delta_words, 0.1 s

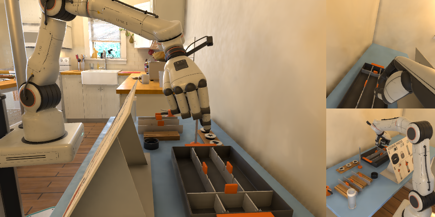R 116 165 525, 32 95 -2, -3 -1 -100, 5, tips 21 47 176, 22 86 178, 9 62 102, -14 57 93, -30 56 83. Camera 332, 1 24 97, 100 -2 0

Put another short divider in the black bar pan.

R left 12 up 25 away 46 tipaway 1t500499500i500499500m500500502r500500501l500500501
